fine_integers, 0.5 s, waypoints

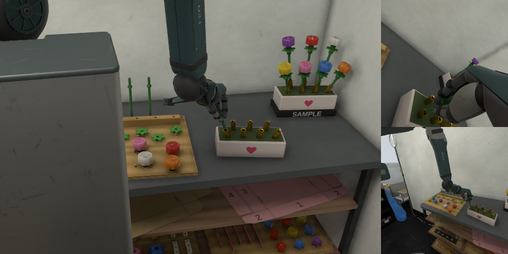R 468 -433 138, 12 -35 -93, 77 -55 31, 0, tips 15 39 124, 25 53 125, 7 52 125. Base. Camera -433 -96 669, 83 -23 -51, -26 -97 2
46814,-43267,13811,24839,12242,-634,0,1538,3880,12425,2459,5313,12534,673,5205,12494,0,0,0

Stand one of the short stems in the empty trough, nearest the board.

47049,-43941,11805,24793,12190,-567,0,1542,4200,12339,2387,5077,12452,658,5039,12414,-1,0,-2
